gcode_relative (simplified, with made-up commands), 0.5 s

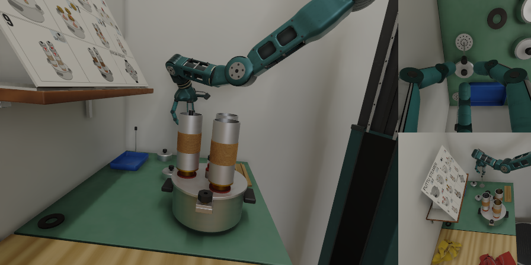R 509 -306 179, 0 0 -100, 53 85 0, 30, tips 0 -23 153, 20 12 153, -20 11 152. Base. Camera 420 569 341, 2 -97 -22, -100 -4 7

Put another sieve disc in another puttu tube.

G91 G1 X-1.1 Y-1.0 Z-24.0 A0.0 B0.0 C-1.1 S29.7
